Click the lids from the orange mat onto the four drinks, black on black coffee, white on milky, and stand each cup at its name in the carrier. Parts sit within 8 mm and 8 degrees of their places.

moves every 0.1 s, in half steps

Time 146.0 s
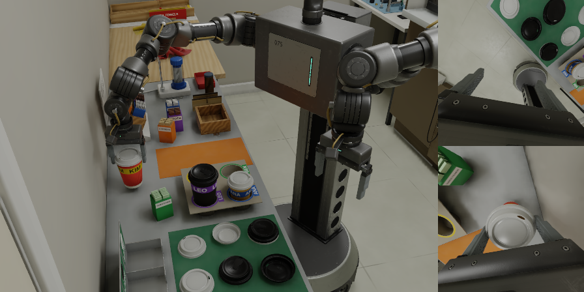C535 R417711533500600500400500499091e445623586 L564672449500600500435500576110e624586461

R548476504500500500497
R563470503500500500497
R576468504500500500497
R587466504500500500497
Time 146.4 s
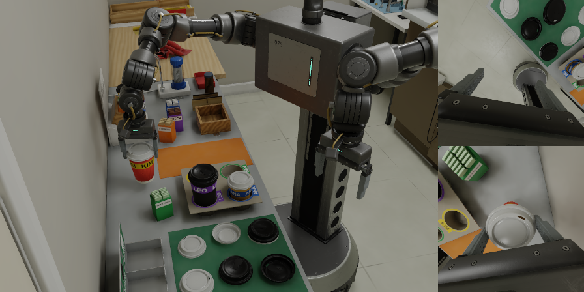C535 R429706534500600500400500499091e444618591 L564672449500600500435500576110e624586461

R594466502500500500497e504464512
R595472503501500498497e509464504
R599476504501500498497e511468498
R601482505501500498497e511478494
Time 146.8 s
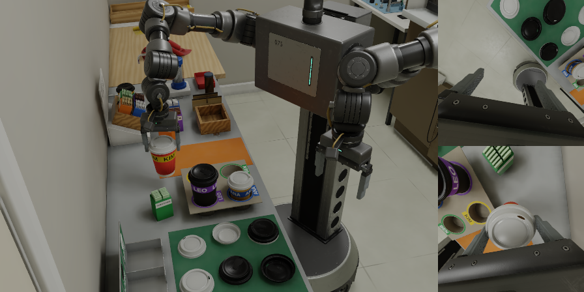C535 R448701534500600500400500499091e445611593 L565672449500600500435500576110e624586461

R595486503500500500497e513486488
R589492503e513492484
R578494503e514494482
R561496502e510496485
